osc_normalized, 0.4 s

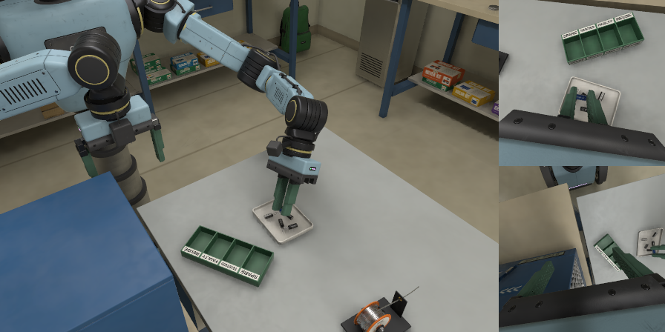R 485 -40 230, 0 0 -100, 0 100 0, 110. L 603 224 61, 25 -47 -85, -97 -8 -24, 20. Camera 1072 -142 684, -65 40 -64, 55 83 -4

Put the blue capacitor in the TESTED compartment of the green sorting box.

[0.000, 0.000, 0.000, 0.000, 0.000, 0.000, -1.00, 0.026, -0.185, 0.045, 0.258, -0.057, -0.374, 0.69]
